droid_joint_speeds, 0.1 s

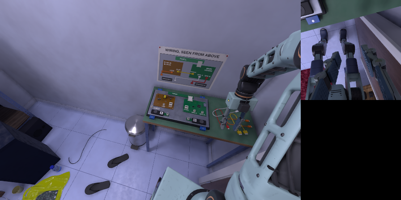R joints -7 32 -5 105 -9 58 -11, 442 -29 174, -25 -18 -95, 32 -94 10, 47. Torso joints 430. Base. Camera -14 174 741, 54 32 -78, 51 -86 0

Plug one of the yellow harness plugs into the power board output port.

[0.14, 0.82, -0.01, -1.00, -0.27, 0.45, -0.49, 0.66, 0.000, 0.000, 0.000, 0.00]
